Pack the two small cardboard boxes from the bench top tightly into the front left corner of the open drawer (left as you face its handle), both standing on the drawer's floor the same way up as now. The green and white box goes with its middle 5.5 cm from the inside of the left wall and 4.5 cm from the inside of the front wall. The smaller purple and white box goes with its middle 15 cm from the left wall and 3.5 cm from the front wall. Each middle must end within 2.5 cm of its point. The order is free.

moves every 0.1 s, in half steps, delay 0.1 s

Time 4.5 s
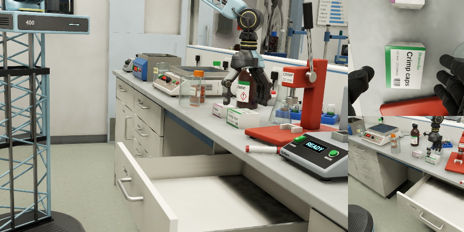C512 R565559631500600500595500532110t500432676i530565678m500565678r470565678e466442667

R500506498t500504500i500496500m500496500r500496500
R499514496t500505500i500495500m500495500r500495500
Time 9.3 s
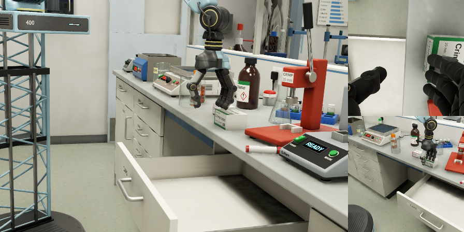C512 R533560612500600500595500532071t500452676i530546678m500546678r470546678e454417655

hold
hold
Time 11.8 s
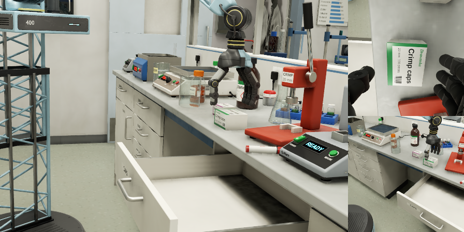C512 R553559623500600500595500532109t500432676i530565678m500565678r470565679e462430662

R500522500t500508500i500496500m500496500r500496500
R500540498t500507500
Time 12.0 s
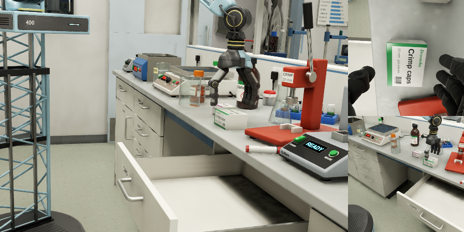C512 R553560623500600500595500532107t500435676i530564678m500564678r470565678e462430661

R500548498t500503500i500496500m500496500r500496500
R500548500i500496500m500496500r500496500
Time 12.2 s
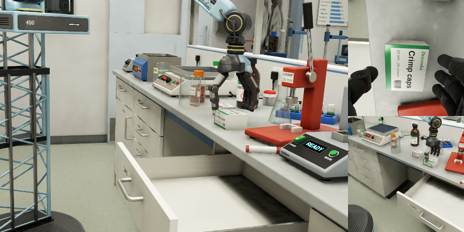C512 R553564623500600500595500532100t500439676i530562678m500562678r470562678e462433661

R500540500i500496500m500496500r500496500
R500528500t500501500i500496500m500496500r500496500
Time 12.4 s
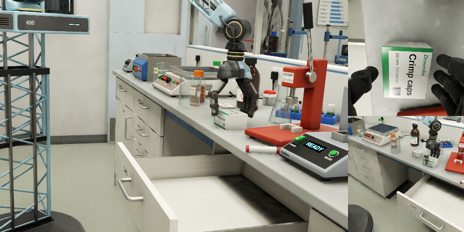C512 R553569623500600500595500532098t500439676i530560678m500560678r470560678e463437661

R500516500t500503500i500496500m500496500r500496500
R500506500i500496500m500496500r500496500
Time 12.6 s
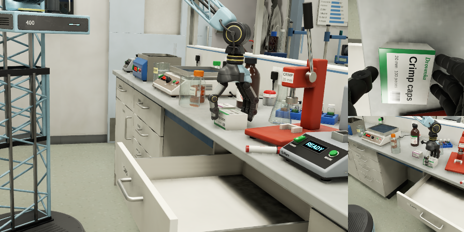C512 R553572623500600500595500532095t500439676i530558678m500558678r470558678e464439660

Rt500503500i500496500m500496500r500496500
Rt500503500i500495500m500495500r500496500
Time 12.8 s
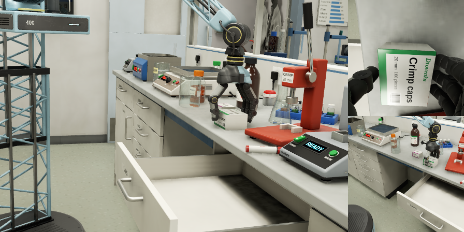C512 R553572623500600500595500532091t500441676i530555678m500555678r470556678e464440660

Rt500503500i500495500m500495500r500495500
Rt500504500i500495500m500495500r500495500
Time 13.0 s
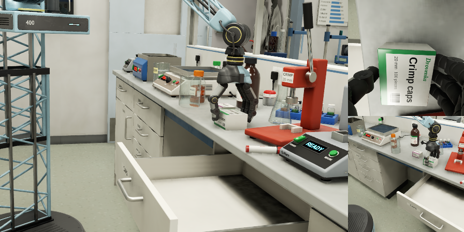C512 R553572623500600500595500532087t500442676i530553678m500553678r470553678e464440660

Ri500495500m500495500r500495500
Rt500505500i500495500m500495500r500495500
